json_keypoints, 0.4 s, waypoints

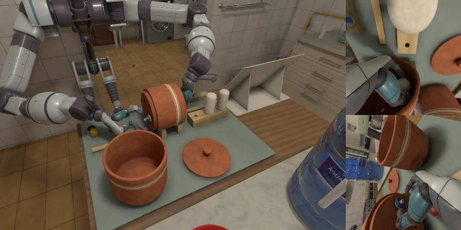R 775 109 113, 5 100 -1, 79 -5 -61, 37, tips 22 19 142, 23 98 143, 9 55 93. L 776 250 121, 49 -86 -17, 30 -2 95, 42, tips 21 -27 153, 30 -88 154, 6 -90 154. Base. Camera 1372 -52 656, -68 35 -64, 44 90 2
{"right": {"points": [769.2, -10.8, 114.8, 752.6, 110.4, 130.2, 797.4, 107.7, 95.9], "thumb": [22.0, 19.2, 141.6], "index": [22.8, 97.7, 143.1], "middle": [8.8, 54.5, 93.0]}, "left": {"points": [717.7, 353.1, 141.2, 785.4, 249.7, 150.3, 766.8, 250.7, 91.6], "thumb": [21.1, -26.8, 153.3], "index": [29.8, -88.2, 154.1], "middle": [6.0, -89.5, 154.2]}, "base": [0.0, 0.0, 0.000]}

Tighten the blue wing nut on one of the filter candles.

{"right": {"points": [766.2, -28.2, 118.0, 743.8, 93.3, 137.8, 799.8, 90.1, 94.8], "thumb": [23.4, 8.9, 152.3], "index": [21.5, 108.1, 154.1], "middle": [8.8, 54.7, 92.4]}, "left": {"points": [717.5, 353.0, 141.4, 783.1, 249.8, 143.5, 768.9, 250.5, 99.1], "thumb": [24.1, -54.8, 146.3], "index": [28.8, -70.2, 149.0], "middle": [6.6, -78.5, 150.5]}, "base": [-0.1, 0.0, 0.000]}
